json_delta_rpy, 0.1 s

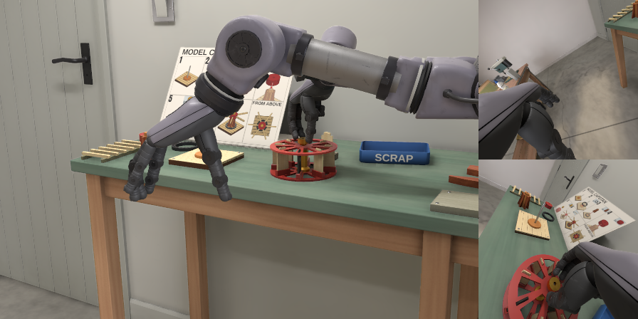R 519 -318 907, 0 2 -100, 65 -76 -1, 31, tips 15 24 124, 23 70 125, 5 70 125, -11 40 66, -27 37 59. L 589 235 947, 0 0 -100, -100 0 0, 96, tips 15 12 123, 26 -105 124, 5 -106 125, -16 -106 122, -40 -102 103. Base. Camera 297 950 1190, 27 -93 -25, -96 -28 -3

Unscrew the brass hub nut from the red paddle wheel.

{"right": {"position": {"x": -0.1, "y": -0.2, "z": -0.4}, "rotation": {"roll": 0.2, "pitch": -0.1, "yaw": -11.7}}}
